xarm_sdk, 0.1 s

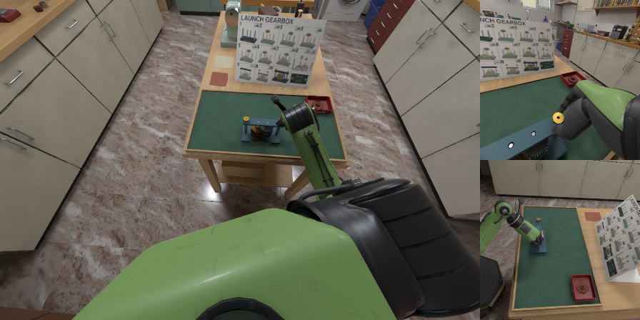R 482 -307 127, 39 20 -90, 40 -92 -3, 11, tips 14 29 124, 16 67 126, 7 43 66, -10 40 58. Base. Camera 110 -19 639, 43 -13 -89, -29 -96 0
arm.set_servo_cartesian([481.9, -306.9, 126.7, -177.8, -25.7, 22.3])
arm.set_gripper_position(98)
arm.move_thumb(13.8, 28.9, 123.8)
arm.move_index(15.7, 66.5, 125.6)
arm.move_middle(6.6, 43.3, 66.5)
arm.move_ring(-9.8, 40.4, 58.1)
base.move(0.0, 0.0, 0.0)

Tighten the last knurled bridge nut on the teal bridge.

arm.set_servo_cartesian([483.9, -305.8, 127.5, -182.0, -7.5, 43.9])
arm.set_gripper_position(133)
arm.move_thumb(13.7, 26.5, 123.8)
arm.move_index(15.7, 68.6, 125.5)
arm.move_middle(6.6, 43.4, 66.3)
arm.move_ring(-9.8, 40.9, 57.6)
base.move(-0.1, -0.1, 0.0)
